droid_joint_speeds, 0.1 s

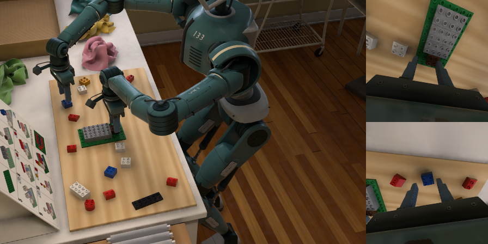R joints 96 16 -112 60 -74 76 22, 584 -117 868, 0 0 -100, 33 -94 0, 46. L joints 88 32 -96 105 -94 84 -99, 431 95 865, 1 0 -100, 13 -99 0, 44. Torso joints 344. Base. Camera 584 1429 2035, -22 -72 -66, -96 27 3

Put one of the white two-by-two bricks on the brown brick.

[0.00, 0.00, 0.00, 0.00, 0.00, 0.00, 0.00, 0.59, 0.01, 0.61, 0.05, 0.24, 0.04, 0.08, 1.15, 0.58, 0.000, 0.000, 0.000, 0.00]
